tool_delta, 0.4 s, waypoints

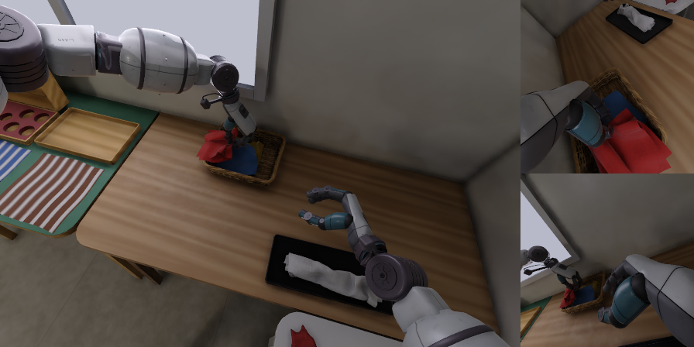R 169 578 315, -75 52 42, 49 0 87, 37, tips 21 29 153, 30 86 155, 6 87 154. L -51 680 616, -31 95 8, -91 -32 26, 0, tips 22 -49 151, 30 -69 153, 5 -70 153. Base. Camera 777, 6 81 58, 100 -7 0

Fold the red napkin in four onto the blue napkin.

R501501501500500500499t500500500i500500500m500500500 L500492499497500500499t501492498i500508497m500503499 B500500500
